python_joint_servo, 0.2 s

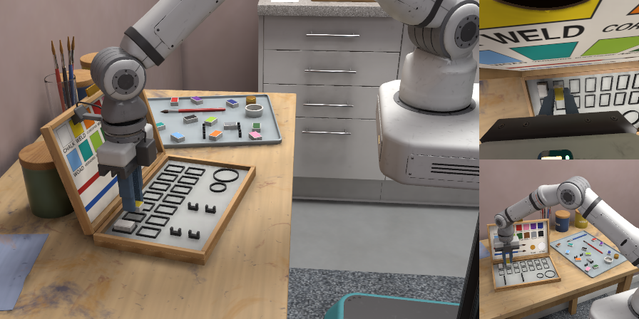R joints -37 54 73 0 53 44, 587 401 48, 0 -1 -100, -12 -99 1, 18. Torso joints 541. Base. Camera 256 1202 562, 16 -87 -46, -98 -17 -1
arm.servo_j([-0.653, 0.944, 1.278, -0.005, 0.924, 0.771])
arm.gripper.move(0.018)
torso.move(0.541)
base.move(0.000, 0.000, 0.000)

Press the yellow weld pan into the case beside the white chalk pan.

arm.servo_j([-0.652, 0.943, 1.280, -0.005, 0.921, 0.770])
arm.gripper.move(0.000)
